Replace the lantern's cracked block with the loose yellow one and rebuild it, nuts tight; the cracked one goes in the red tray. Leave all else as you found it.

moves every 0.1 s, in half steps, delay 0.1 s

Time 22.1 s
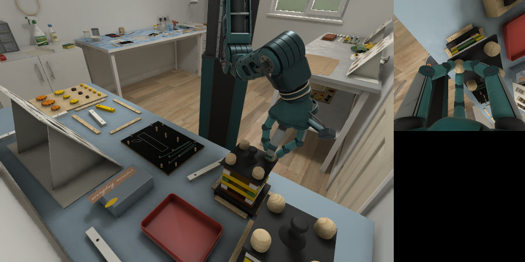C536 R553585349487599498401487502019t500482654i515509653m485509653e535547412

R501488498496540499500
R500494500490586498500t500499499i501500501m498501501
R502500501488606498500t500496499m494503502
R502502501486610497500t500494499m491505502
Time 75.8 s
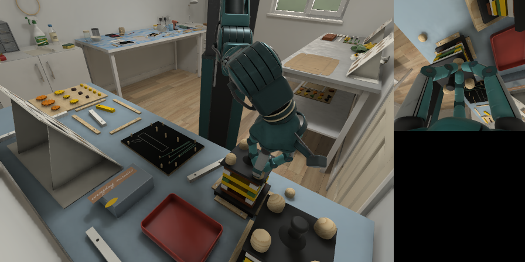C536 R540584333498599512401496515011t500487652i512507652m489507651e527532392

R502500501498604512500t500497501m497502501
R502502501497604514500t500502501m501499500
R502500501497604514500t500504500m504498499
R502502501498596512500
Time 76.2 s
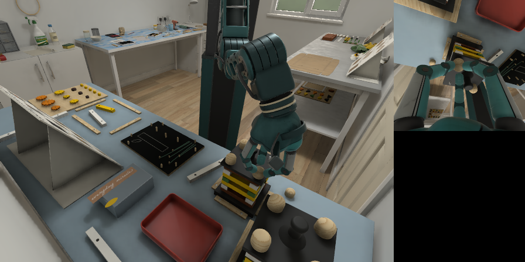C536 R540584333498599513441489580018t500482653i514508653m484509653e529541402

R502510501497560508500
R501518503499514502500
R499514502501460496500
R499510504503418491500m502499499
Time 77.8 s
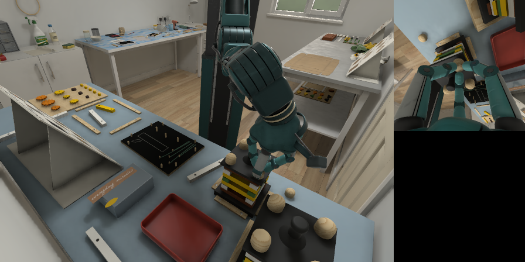C536 R540584332498599512401496515014t500486650i514508653m487508652e527532392

R501500503500602513500t500498503
R502500501500602513500i499500500
R502500501498604512500
R502500501498596512500
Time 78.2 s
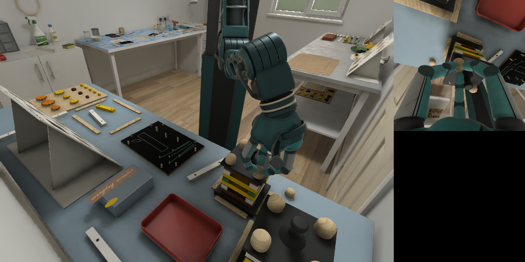C536 R540583333498599513433489573016t500484652i514508653m486508652e529541402

R502500501497560508500
R502500501499522504500
hold
hold
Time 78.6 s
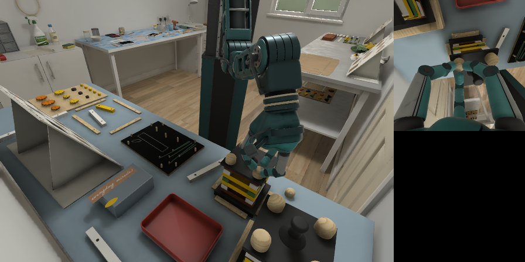C536 R541583333499599512474488596015t500484653i514508653m486508652e532543406

R500512500
R499520502501492498500
R499514504502456494500m500500501
R499510504503418491500
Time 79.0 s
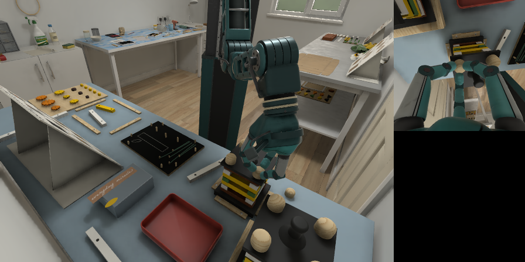C536 R541585333499599512468488594017t500484653i514508653m486508652e532543406

R499510502502400488500t500502500m502499501
R497508501503396486500t500504499i498499499m503498500
R497508501503394486500t500505499i497498499m504497499
R499508502503394486500t500506498m506497497
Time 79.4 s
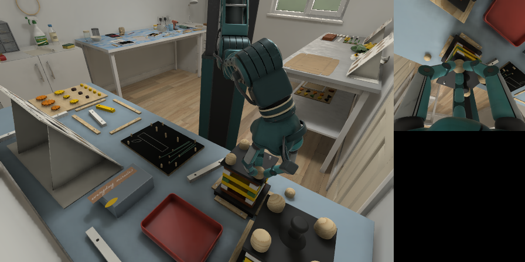C536 R541585333498599512413492548018t500482653i514508653m485509654e528539401

R497508501503394486500t500508497i496498499m507496495
R498506499503402486500
R498498499503438491500
R498488499503484497500
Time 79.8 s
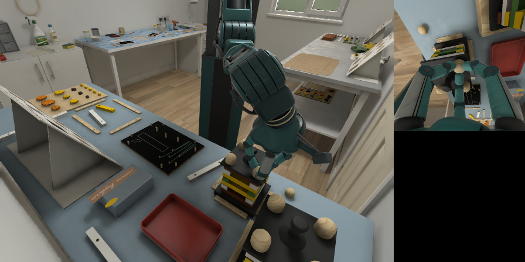C536 R541585333498599511402501478016t500484653i514508653m486508652e527529389

R498490499501538504500
R498496499498582510500t500496501i501501500m497502503
R501500503498600512500
R501500503498604512500t500492502m495503503
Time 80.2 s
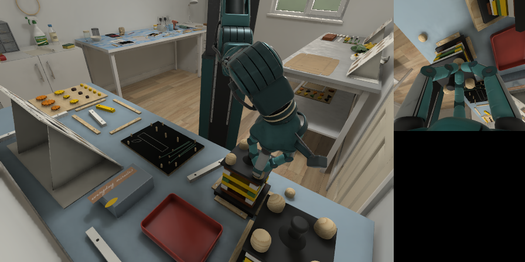C536 R540584332498599512400497505007t500489651i511507652m490506650e527532392

R502500501498602512500t500498500m499501500
R500500500498602512500t500501500
R502500501498604512500
R502502501498596512500
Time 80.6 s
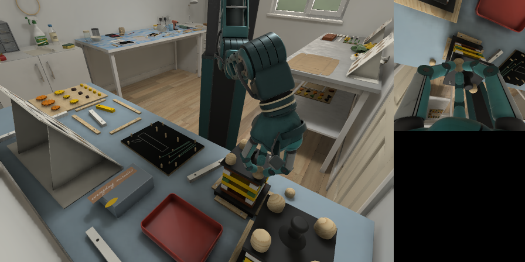C536 R540583333499599512440489580016t500483653i514508652m486508653e529541402

R502510501499560508500
R501518503499514502500
R499514502501460496500
R499510504503418491500
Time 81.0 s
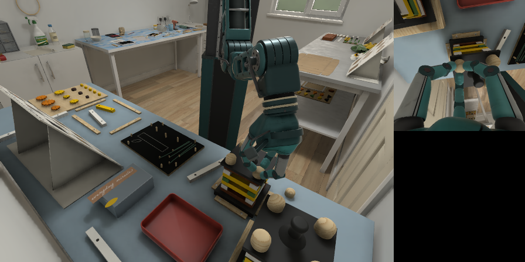C536 R541585333499599511468489594017t500484653i515508652m485508653e532543406

R499510502502398488500t500501499i498499500m502499500
R499510502503394486500m504498499
R499508502503392486500t500502499i497498500m505497499
R497508501503392486500m507496498
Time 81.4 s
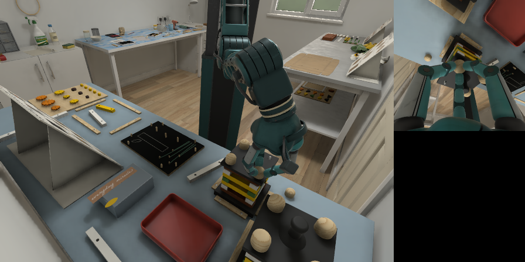C536 R541585333498599512418492557018t500483652i515508653m485509653e528540401

R497508501503394486500t500503499i496498500m508495498
R499506502505402487500
R499498502503436491500t500502500i501500500m502499499
R500490500502482494500t500503499i501501499m502499497
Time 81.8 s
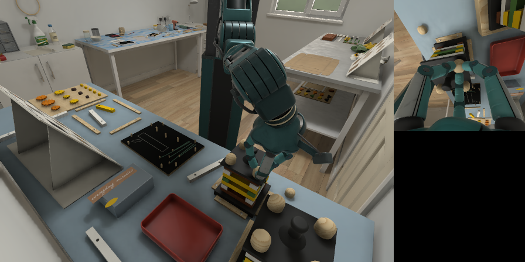C536 R541585333497599511402500479016t500483653i513508653m486508654e527529389

R500492500501538503500t500504499i501501498m502499496
R500496500499580508500t500505499m502499496
R501498503498600512500t500501500i501500500m499500500
R499498502498604512500t500498500i500500501m498501502
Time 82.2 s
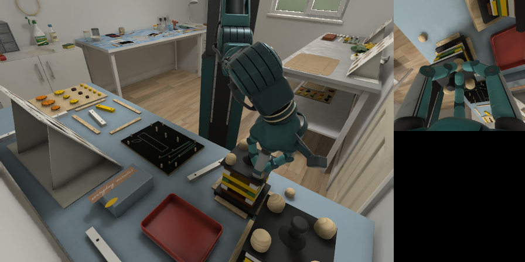C536 R540584332498599512400498505013t500486652i514508651m488507650e527532392

R501500503498604512500t500495501
R502500501500602513500t500497501
R502500501500602513500t500499500m500500501
R502500501498596512500t500501500
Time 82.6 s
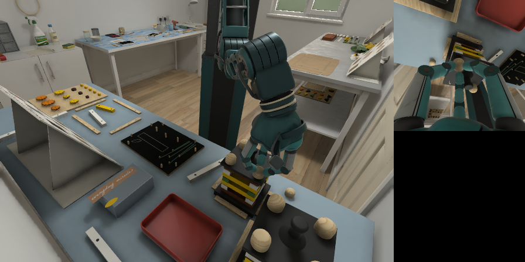C536 R540583333498599513441489580017t500483653i514508652m486508652e529541402

R502500501497560508500
R502500501499522504500
hold
hold
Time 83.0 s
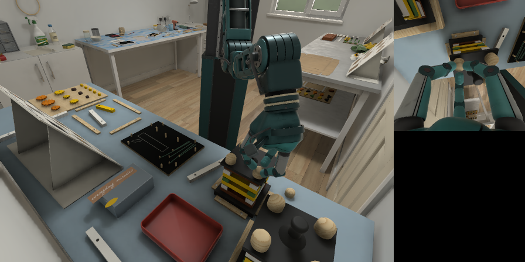C536 R541583333498599512474488596016t500484653i514508652m486508653e532543406

R500512500
R499520502501492498500
R499514504502456494500
R499510504502418490500i499499500
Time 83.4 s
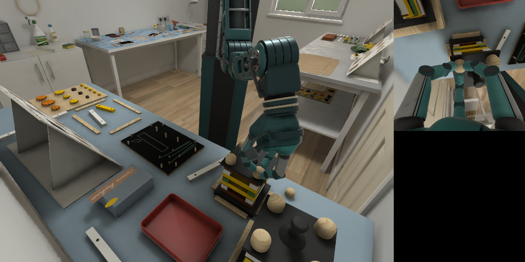C536 R541585333499599512468488594017t500484653i515509653m485509653e532543406

R497508501502400488500t500501499i498499500m503498499
R497508501503396486500t500503498i497498500m504498498
R497508501503394486500t500504498i496498500m505497498
R500508500503394486500t500506498i496498499m506496497
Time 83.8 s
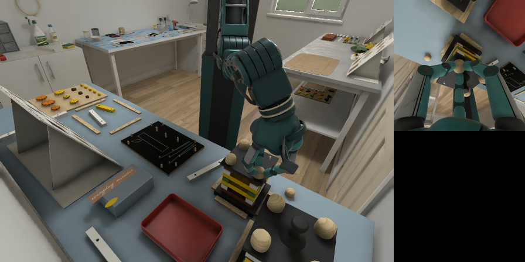C536 R541585333498599512413492548018t500482653i514508653m485509653e528540401

R500508500503394486500t500507498i496498499m507496497
R499506502503402486500
R500498500503438491500
R498490499503482497500
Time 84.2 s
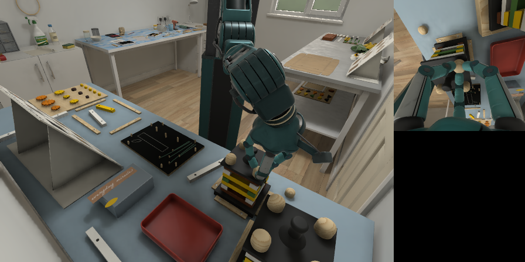C536 R541585333498599511402501478016t500484653i514508653m486508653e527529389

R498490499501538504500t500499500i500500499m501500500
R498496499498582510500
R501500503498600510500m495503502
R501500503498602512500m498501501
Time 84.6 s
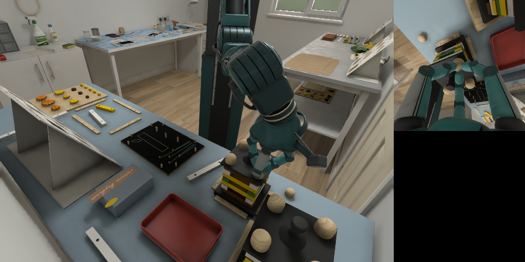C536 R540583333498599512401496515014t500484652i513507652m487507652e527532392

R502500501500604513500
R502500501500604513500
R502500501498604512500t500501500
R502502501498596512500
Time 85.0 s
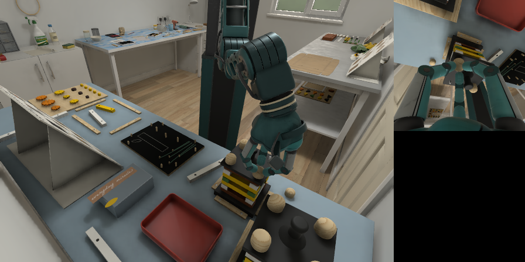C536 R540583333498599513433489574016t500483653i514508652m486508653e529541402

R502510501497560508500
R501518503499514504500
R499514504501460496500m500500499
R499510504503416491500t500499500i499500501m501499499
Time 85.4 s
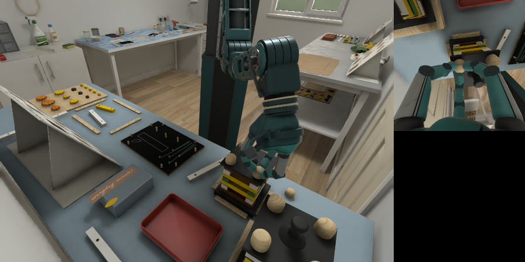C536 R541585333498599511468489594016t500484653i514508652m485509653e532543406

R499510502504398489500m503498498
R499510502503394486500m504498498
R497508501503392486500t500501500i497498501m506497498
R497508501503394486500t500502500i496498500m507496497
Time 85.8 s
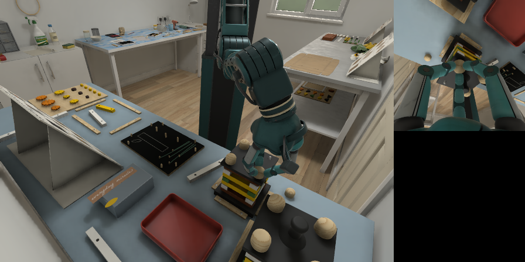C536 R541585333498599511413492548018t500483653i515508653m485509653e528539401

R499508502504394484500t500504499i496498499m509495497
R499506502505400487500
R499498502503436491500
R500488500501484496500t500503499i499500498m501499500
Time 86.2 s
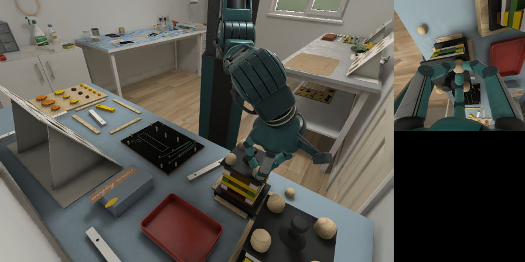C536 R541585333497599511402500478018t500482653i515508654m485508653e527529389

R500490500501538503500t500504498i498499496m501499499
R500496500499580508500t500504498
R499498502498598512500t500501500i501500500
R501498503498602512500t500498501
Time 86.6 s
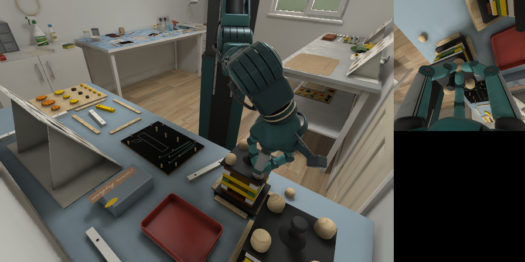C536 R540584333498599512401496515012t500486651i512507650m487507652e527532392

R501500503498604512500i501501502
R502500501498604512500
R502500501498604512500
R502500501498596512500
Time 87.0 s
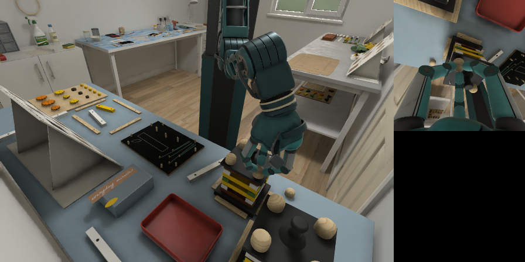C536 R540583333498599512441489580015t500484652i514508652m487508652e529541403

R503500499499560508500
hold
hold
R499500502500500500500
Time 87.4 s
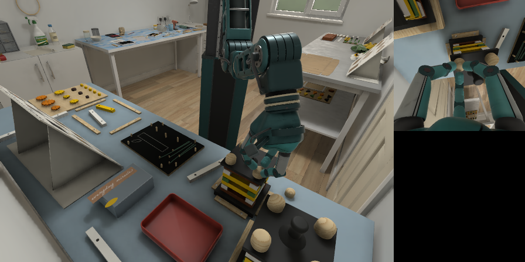C536 R541583333498599512474488596015t500484652i514508652m487508652e533543406

R499500502
R499502502
R499510502
R499518502501492498500
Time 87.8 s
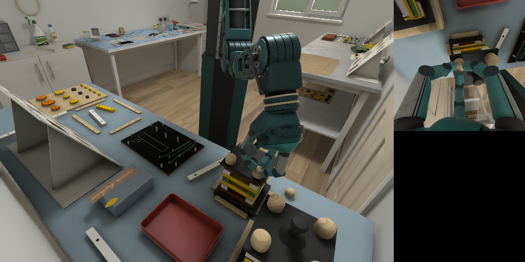C536 R541583333498599512474488596015t500484652i514508652m487508652e533543406

R499514502502456494500m499501501
R497510501503418491500
R497510501502400488500i499499500m500500501
R499510502503394486500t500502500i498499500
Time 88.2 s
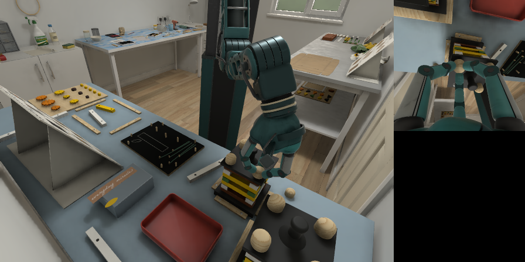C536 R541585333498599512438489578017t500483653i514508653m485509653e530542404

R499508502503394486500t500503499m503498500
R499508502503396486500t500504499i497498500m505497499
R497508501503394486500t500505498m507496497
R497506501503402486500
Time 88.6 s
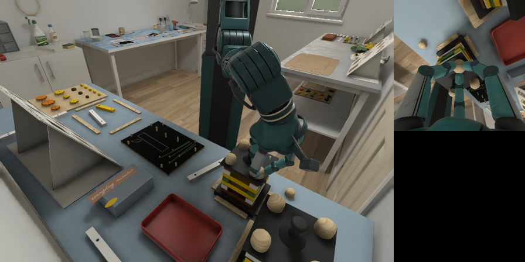C536 R541585333498599511402495521017t500483653i514508653m485509654e527535395

R500498500503438491500
R500490500503484497500
R498492499501538504500
R498496499498582510500t500497501i500500499m499501500
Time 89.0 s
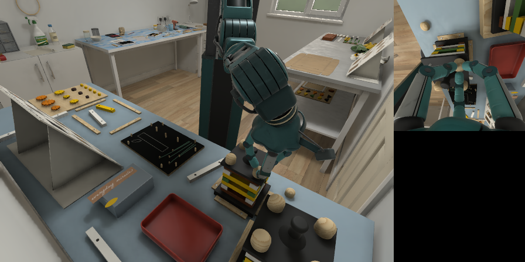C536 R540583333498599512402501480011t500487651i513507653m489507652e527527388

R501498503498600512500m495503501
R502500501498602512500t500494502i502501500m492504501
R502502501500602513500t500499500m497502500
R502502501500604513500m501500500
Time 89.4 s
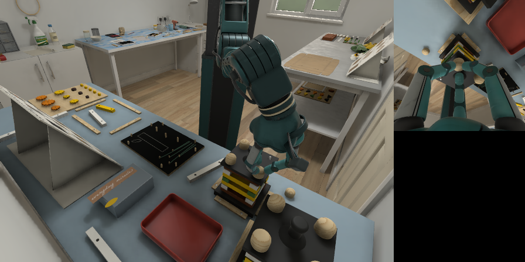C536 R540583333498599512414492551018t500482653i513508652m484509653e527537398

R502500501497604514500
R502500501498596512500t500501500
R501510503497560508500
R501518503499514502500
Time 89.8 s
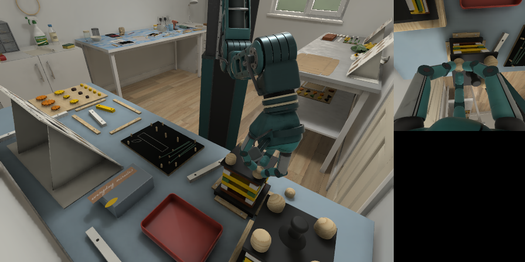C536 R541583333499599512470488595016t500483653i514508653m485508653e532543405

R499514502501460496500
R499510502503418491500t500501500m502499500
R499510502502398488500
R499510502503394486500t500502499i498499499m504498499
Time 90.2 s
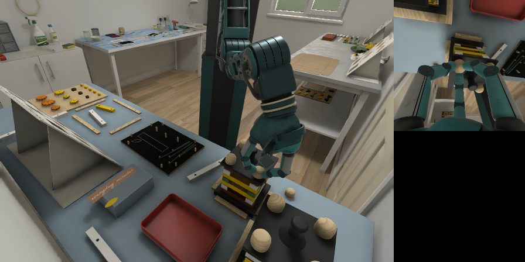C536 R541585333498599512438489578017t500484653i515508653m485509653e530542404

R497508501503394486500i497498499m505497499
R497508501503392486500t500503499m507496498
R497508501503394486500i496498499m508496498
R497508501503402486500
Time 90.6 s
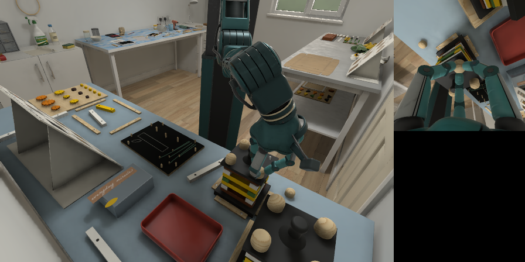C536 R541585333497599511402495521017t500483653i514508652m485509653e527535395

R500498500503436491500
R500490500503482497500
R501490498501538503500
R500496500499582508500t500500499i502501500m498501498
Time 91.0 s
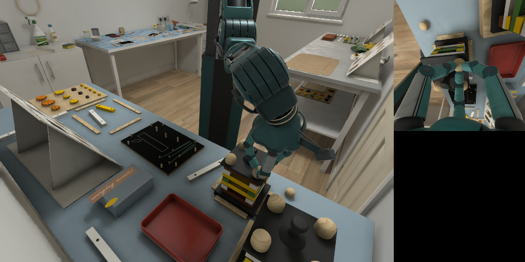C536 R540583333498599512402500480011t500485652i512507652m489507653e527527388

R501500503498600512500t500498500m495503498
R502500501498602512500t500498501i502501501m492504499
R502500501498604512500t500499501m497502501
R502500501498604512500m501500501
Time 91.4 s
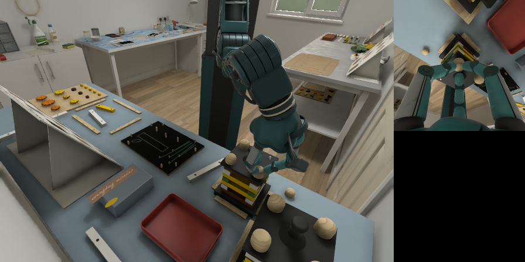C536 R540583333498599513414492551017t500484652i514508652m484509651e528537398

R502500501498604512500
R500500500498596512500
R502500501497560508500
R502500501
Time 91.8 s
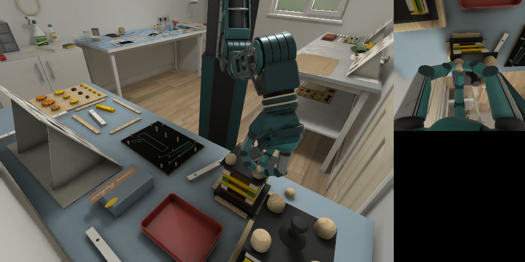C536 R540583333499599512465488593016t500484653i513508653m485508652e532543405

Rm501500501
hold
R500502500
R499510502
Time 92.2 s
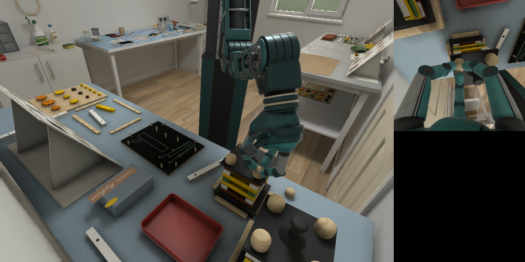C536 R541583333499599512474489596015t500484653i513508653m486508653e532543406

R499518502502494501500
R499514502501458496500
R499510502502418490500m501499499
R497510501503398486500t500501499i500500499m502499498
